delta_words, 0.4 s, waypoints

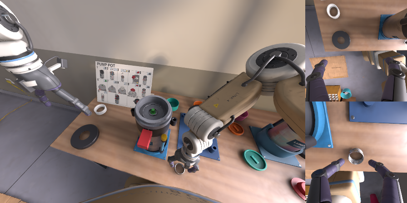R 130 547 98, -3 99 -14, 96 0 -26, 61, tips 0 -38 146, 0 39 147. L -288 265 218, 0 100 0, 97 0 -24, 126, tips 0 82 142, 0 -81 143. Base. Camera 594, 0 73 68, 100 0 0

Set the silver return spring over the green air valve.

R down 18 tipaway 0 close 17t500507500i500490500 L right 0 close 1t500500500i500499500 B500500500
